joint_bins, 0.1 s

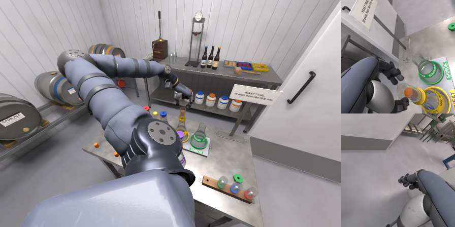R joints 104 33 -76 110 -108 97 -106, 516 -82 444, 0 0 -100, 100 0 0, 96, tips 15 -12 123, 21 106 124, 4 106 125, -13 107 122, -28 104 102. L joints 61 130 -76 113 128 -45 -42, 280 561 303, -1 1 -100, -98 22 1, 34, tips 15 -23 124, 24 -72 125, 6 -71 126, -10 -41 64, -22 -39 59. Torso joints 754. Head 75 41. Camera 73 81 694, 20 73 -66, 96 -27 0

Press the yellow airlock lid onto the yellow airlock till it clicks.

128 128 128 128 128 128 128 255 128 128 128 128 128 128 128 128 128 128 128 128 128 128 128 128 128 129 127 128 127 128 101 128 132 128 128 125 128 128 125 128 128 128 128 128 128 128 128 128 128
